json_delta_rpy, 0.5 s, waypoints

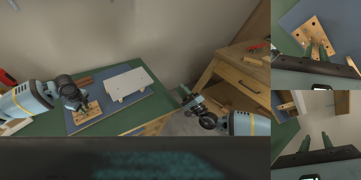R 471 -249 153, 84 51 19, -17 -9 98, 40. L 385 290 64, 0 0 -100, 97 -24 0, 23. Base. Head 0 50. Camera 96 0 583, 64 0 -77, 0 -100 0

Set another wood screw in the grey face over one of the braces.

{"right": {"position": {"x": -0.1, "y": 0.0, "z": 0.2}, "rotation": {"roll": 0.5, "pitch": -0.1, "yaw": 0.0}}, "left": {"position": {"x": -0.1, "y": -0.4, "z": -3.1}, "rotation": {"roll": -0.5, "pitch": 0.0, "yaw": 0.4}, "grip": 0.18}, "base": {"forward": 0.2, "left": -0.3, "turn_left": 0.0}, "head": {"pan": 0.3, "tilt": -0.2}}
